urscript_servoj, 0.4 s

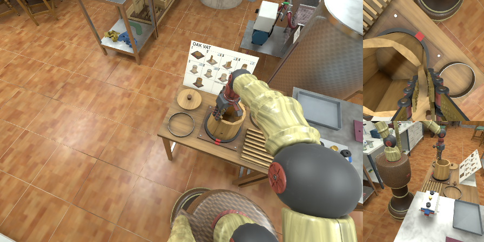R joints -30 -19 84 60 6 53 -30, 471 282 1008, -2 9 -100, -83 56 7, 14. Torso joints 289. Base. Camera 29 228 1759, 37 23 -90, 53 -85 0
servoj([-0.5197, -0.3341, 1.4636, 1.0506, 0.1128, 0.9290, -0.5229])
rq_move(228)
set_torso([0.289])
set_base([0.000, 0.000, 0.0000])

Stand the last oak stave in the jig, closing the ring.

servoj([-0.5185, -0.3152, 1.4755, 1.0481, 0.1130, 0.8987, -0.5268])
rq_move(254)
set_base([0.000, 0.000, -0.0001])
